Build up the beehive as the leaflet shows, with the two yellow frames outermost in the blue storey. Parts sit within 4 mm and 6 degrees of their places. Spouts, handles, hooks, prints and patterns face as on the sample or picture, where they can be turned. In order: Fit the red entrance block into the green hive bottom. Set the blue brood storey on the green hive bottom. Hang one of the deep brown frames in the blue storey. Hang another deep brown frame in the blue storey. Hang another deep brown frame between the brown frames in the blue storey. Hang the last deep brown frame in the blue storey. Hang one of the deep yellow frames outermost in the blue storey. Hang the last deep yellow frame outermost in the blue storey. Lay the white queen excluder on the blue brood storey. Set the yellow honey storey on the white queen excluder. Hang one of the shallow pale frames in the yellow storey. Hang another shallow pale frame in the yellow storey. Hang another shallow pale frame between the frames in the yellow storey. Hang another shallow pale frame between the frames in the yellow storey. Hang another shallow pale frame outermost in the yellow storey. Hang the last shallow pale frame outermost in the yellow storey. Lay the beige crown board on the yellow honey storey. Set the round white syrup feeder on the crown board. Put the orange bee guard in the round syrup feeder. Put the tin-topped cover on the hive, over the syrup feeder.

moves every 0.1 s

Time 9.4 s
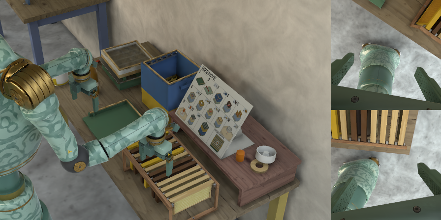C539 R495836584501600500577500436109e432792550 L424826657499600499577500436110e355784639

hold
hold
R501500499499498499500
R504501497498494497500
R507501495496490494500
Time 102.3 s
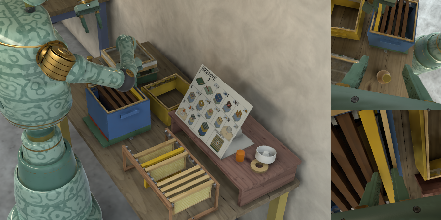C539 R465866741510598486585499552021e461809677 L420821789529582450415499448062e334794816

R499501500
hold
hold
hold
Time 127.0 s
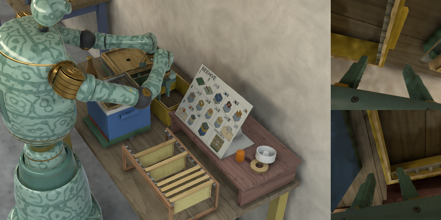C539 R501879739500600500582500558039e478827670 L500880791534591524442500582065e409830783

hold
L499498499
hold
hold
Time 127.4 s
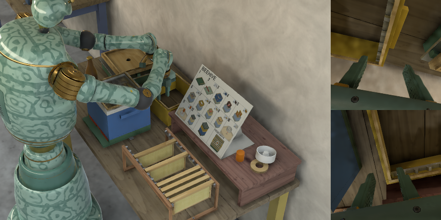C539 R501879739501600500582500558039e479827669 L500879791534591524442500581065e409830784

R499507499 L499507499
R498514498 L498514498499500500500
R498524498 L497524497
R498529499 L497529498
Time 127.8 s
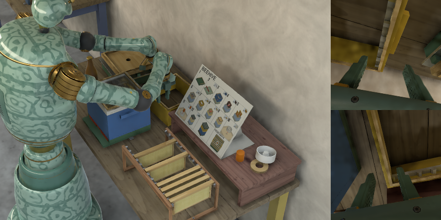C539 R500884738500600500582500558039e477829669 L499885791534591524442500581065e409832783

R498531499 L498531498
R499528499 L499527499
R500523499 L499522499
R500517500 L499517500
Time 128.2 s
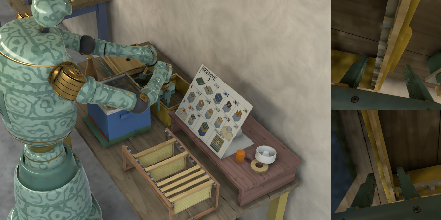C539 R500896738500600500582500557039e474834671 L499897790534591524442500581065e409834779

R499509500 L500509500
L500503499
hold
R500499500500500500461 L499499500500500500460
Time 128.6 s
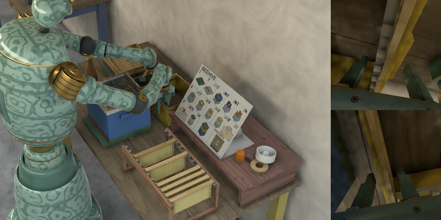C539 R500899738500600500582500558039e473834671 L499899790534591524442500581065e409834778

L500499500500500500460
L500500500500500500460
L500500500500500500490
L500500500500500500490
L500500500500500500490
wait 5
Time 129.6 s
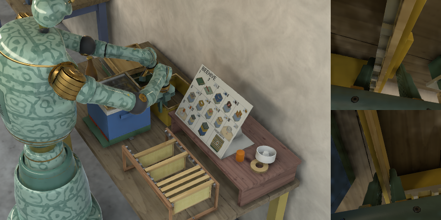C539 R500899738500600500582500557014e473834671 L499899790534591524442500582039e410834778

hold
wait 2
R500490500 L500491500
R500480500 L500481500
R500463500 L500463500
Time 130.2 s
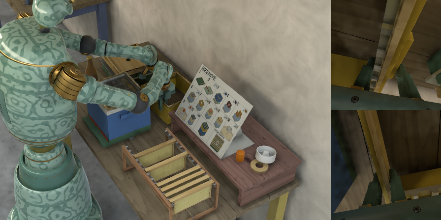C539 R500894738500600500582501557014e474833671 L499895790533592523442500581039e409834779

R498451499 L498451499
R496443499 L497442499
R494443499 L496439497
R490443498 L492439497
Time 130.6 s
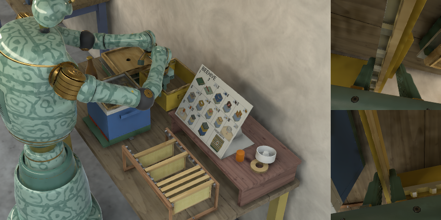C539 R498871737501600500582499558014e480826668 L497872790532591525442498581039e408831785

R486444497 L488441495498501498500
R480445496500501500500 L483443494
R475448495501501500500 L478446493498502498500
R467454494501501501500 L470451492
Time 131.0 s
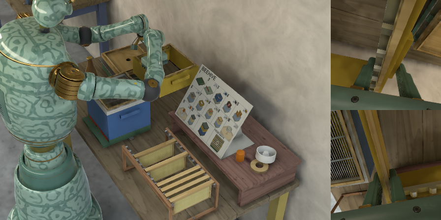C539 R490850736501600500583499556014e486813666 L489850789533591525443498582039e407828790

R460460492501501501500 L464458490498502498500
R452470490501502501500 L458468488498503498500e479495528
R447480489501502501500 L453477487498503498500e471483541
R445489489501502501500 L450487487e466479543
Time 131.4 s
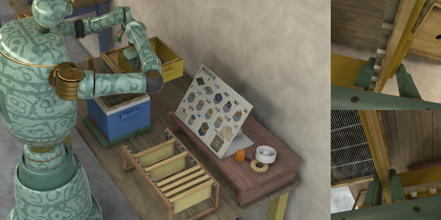C539 R470839732502600501584498554014e490802664 L472839785534591525446497584039e399824801

R447494489 L451494487497502498500e467486533
R459498491500501502500 L462498489497502499500
R473498494 L475498493
R486498497 L488497496
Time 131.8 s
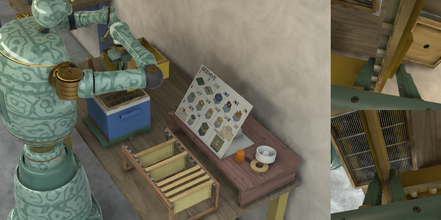C539 R455838728501600500585499552014e489798666 L458839781533591523447498585038e390819811

R494498499501500501500
hold
hold
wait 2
B496499500
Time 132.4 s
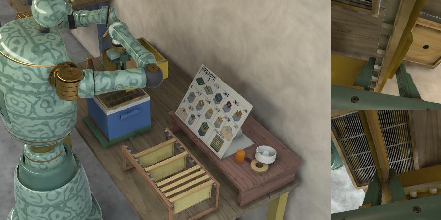C539 R455838728501600500585499552014e489797667 L458839781533591523447498585038e389818811

B485495500
B470490500
L497495495 B457485500
B450482501
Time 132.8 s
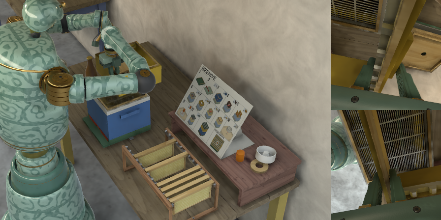C539 R446838718501600500585499552014e482797658 L448839771533591523448498585038e382818803

B450482500
B457485500
B469490500
B484495499
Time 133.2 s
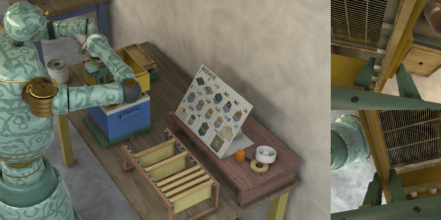C539 R434838704501600500585499552014e470797643 L437838757534591523448498585038e369818788

hold
hold
R500499501502500501500
hold
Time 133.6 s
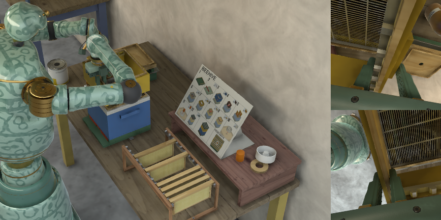C539 R435838704501600500585499552014e469797642 L438839757533591523448497585038e369818787

R498498499
L499498498497500497500
L500498499
hold
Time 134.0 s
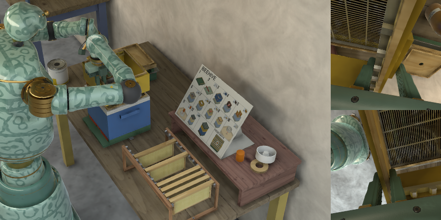C539 R435838704501600500585499552014e469797642 L438839757534591523448498585038e369819787

hold
L499497498
R499500500 L499499500500500499500
R499502500 L499501500
